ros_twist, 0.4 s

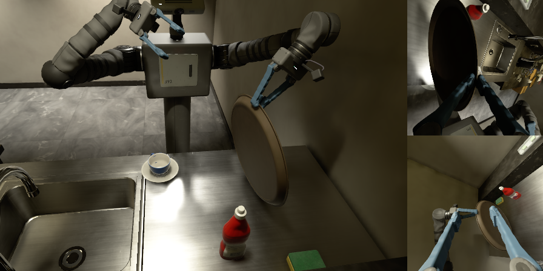R 462 -59 518, 82 52 -25, 13 -59 -80, 70. L 624 182 388, 7 -56 -83, 10 -82 56, 4. Camera 1244 -113 772, -77 17 -61, 18 98 5

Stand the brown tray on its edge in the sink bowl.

right_twist: {linear: {x: 0.038, y: -0.009, z: -0.002}, angular: {x: 0.42, y: 0.42, z: -0.40}}
right_gripper: {position: 0.060}
left_twist: {linear: {x: -0.024, y: -0.029, z: 0.094}, angular: {x: -0.08, y: -0.03, z: 0.67}}
left_gripper: {position: 0.000}
